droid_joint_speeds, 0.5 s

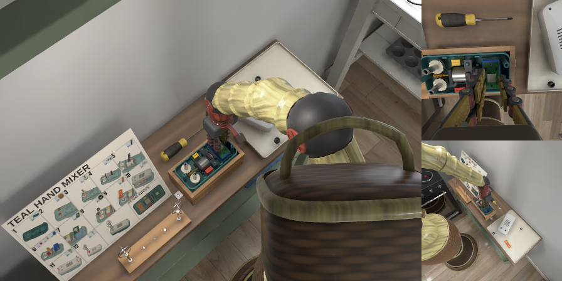R joints -15 4 39 101 0 35 -7, 498 130 155, 1 0 -100, 38 -93 0, 24. Torso joints 312. Base. Camera -38 339 1439, 39 -13 -91, -33 -94 -1

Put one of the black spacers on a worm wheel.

[0.28, 0.18, -0.10, -0.24, 0.00, 0.17, -0.13, 0.82, 0.000, 0.000, 0.000, 0.000]
